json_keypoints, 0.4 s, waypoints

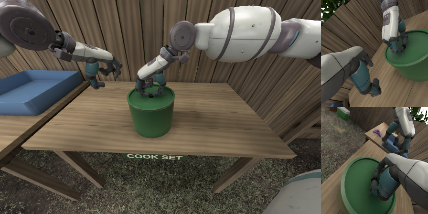R 636 -194 174, 4 -2 -100, 50 87 0, 5, tips 26 39 134, 28 72 136, 9 56 79. L 728 -47 236, 23 -7 -97, -47 87 -17, 31, tips 24 -23 136, 24 -94 137, 9 -54 93. Base. Head -28 39. Camera 254 -40 439, 68 -36 -63, -47 -88 0
{"right": {"points": [631.6, -190.9, 294.2, 629.8, -204.3, 174.3, 642.0, -182.8, 174.3], "thumb": [25.9, 39.1, 133.8], "index": [27.8, 72.5, 136.1], "middle": [8.7, 56.0, 78.8]}, "left": {"points": [700.3, -38.9, 352.0, 716.6, -25.0, 231.2, 740.2, -68.9, 239.9], "thumb": [23.9, -22.8, 136.0], "index": [23.9, -93.9, 137.4], "middle": [8.6, -53.8, 92.5]}, "base": [0.0, 0.0, 0.000], "head": [-0.490, 0.684]}

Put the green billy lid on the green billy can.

{"right": {"points": [631.5, -190.8, 294.9, 629.3, -204.9, 175.0, 642.3, -182.1, 175.0], "thumb": [25.9, 38.2, 133.8], "index": [27.8, 73.5, 136.2], "middle": [8.8, 56.1, 78.8]}, "left": {"points": [700.0, -38.6, 351.8, 716.3, -24.7, 231.1, 739.9, -68.6, 239.8], "thumb": [24.2, -22.8, 135.7], "index": [23.9, -94.0, 137.4], "middle": [8.6, -53.8, 92.6]}, "base": [-0.2, -0.1, 0.000], "head": [-0.488, 0.684]}
